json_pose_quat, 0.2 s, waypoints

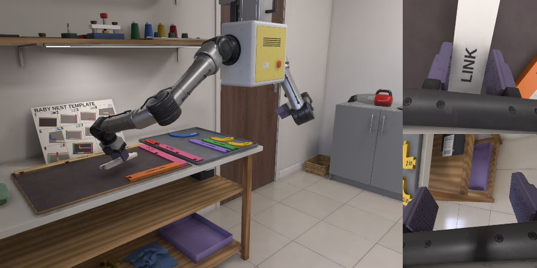R 107 -496 129, 74 38 -55, 14 -90 -42, 94. L 336 551 70, 6 -49 -87, -95 -28 9, 43. Base. Camera -791 1260 513, 65 -72 -26, -75 -67 -1
{"right": {"position": [0.107, -0.496, 0.129], "rotation": [0.225, -0.881, 0.026, -0.414], "gripper": 0.094}, "left": {"position": [0.336, 0.551, 0.070], "rotation": [0.184, 0.782, -0.570, 0.174], "gripper": 0.043}, "base": [0.000, 0.000, 0.000]}

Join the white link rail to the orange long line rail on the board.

{"left": {"position": [0.296, 0.604, 0.070], "rotation": [0.200, 0.739, -0.625, 0.155], "gripper": 0.033}}
